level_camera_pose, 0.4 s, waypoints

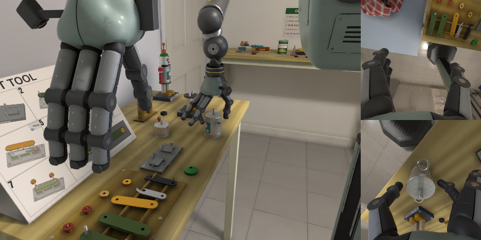R 108 355 853, 1 100 0, -90 1 -43, 75, tips 0 -49 145, 23 99 132, 0 43 147, -23 103 129. L -74 122 288, 0 100 0, 30 0 96, 126, tips 0 76 145, 23 -74 147, 0 -74 147, -23 -74 147. Base. Camera 1269, -1 39 92, 100 1 0
R527589463501600500410501457075t500500500i500500500m500500500r500500500 L482531322500600500530500596126t500500500i500500500m500500500r500500500 B500500500

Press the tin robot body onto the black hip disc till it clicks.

R527591463501600500410501457062t500506500i500503496m500491500
